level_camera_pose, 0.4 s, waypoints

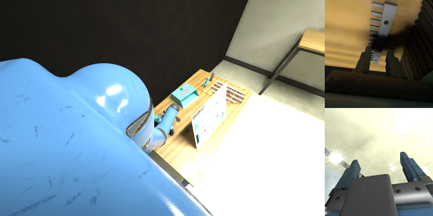R 612 766 -438, 14 99 -5, 90 -10 42, 94. L 22 910 609, -27 93 26, -70 0 -71, 34. Base. Head 54 52. Camera 941, 0 78 62, 100 0 0
R653691140514599495590490542094 L506727402473593526430500429034 B500500500 E500500

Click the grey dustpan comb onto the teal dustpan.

L504731403473593527429500429034
